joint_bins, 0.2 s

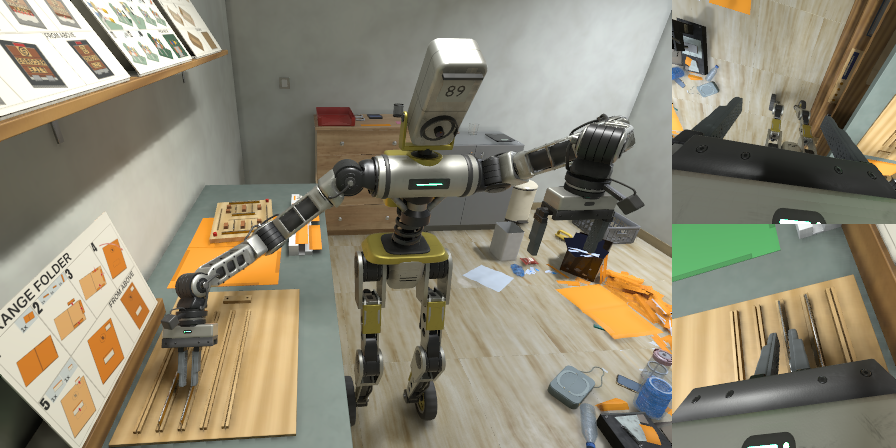R joints 5 51 22 69 -115 62 -33, 459 -620 902, 64 -2 -76, -2 -100 0, 15. L joints 131 30 -110 81 -56 97 -133, 464 156 1226, 0 0 -100, 0 -100 0, 110. Torso joints 465. Base. Camera 1030 -352 1603, -87 9 -48, 9 100 2

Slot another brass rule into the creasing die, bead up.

139 127 119 118 126 126 125 34 128 128 128 128 128 128 128 255 128 128 128 128
